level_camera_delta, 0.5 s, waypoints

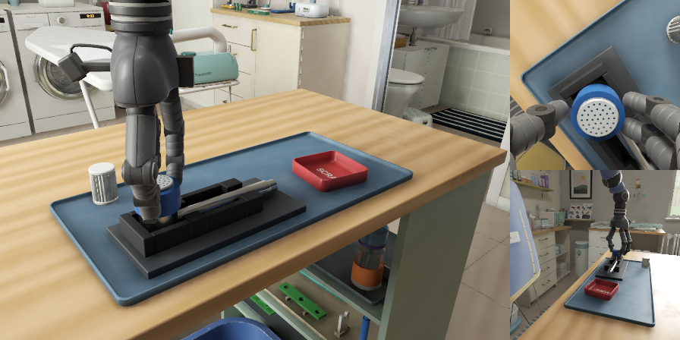R -111 238 459, 0 100 0, -2 0 100, 56, tips 0 -40 176, 15 39 178, -15 39 178. Camera 321, 1 42 91, 100 -2 0

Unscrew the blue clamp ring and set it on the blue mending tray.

R499500501500618500501t500500500i500500500m500500500
